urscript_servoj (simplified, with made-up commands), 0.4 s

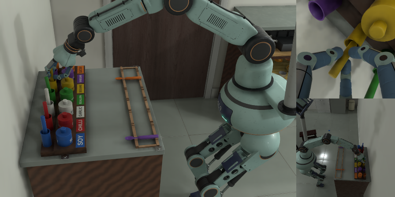R joints 5 45 61 -16 30 -92, 753 -110 107, 55 -20 -81, -6 96 -28, 11, tips 0 -13 146, 12 7 146, -12 7 146. Torso joints 224. Base. Camera 613 1049 776, -18 -80 -57, -98 19 4
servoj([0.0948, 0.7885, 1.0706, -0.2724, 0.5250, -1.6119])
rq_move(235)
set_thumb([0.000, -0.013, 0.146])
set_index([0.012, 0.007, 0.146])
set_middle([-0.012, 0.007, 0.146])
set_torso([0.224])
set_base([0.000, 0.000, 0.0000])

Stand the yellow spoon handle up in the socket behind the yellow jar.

servoj([0.0952, 0.7907, 1.0690, -0.2706, 0.5258, -1.6132])
rq_move(228)
set_thumb([0.000, -0.015, 0.146])
set_index([0.013, 0.007, 0.146])
set_middle([-0.014, 0.008, 0.146])
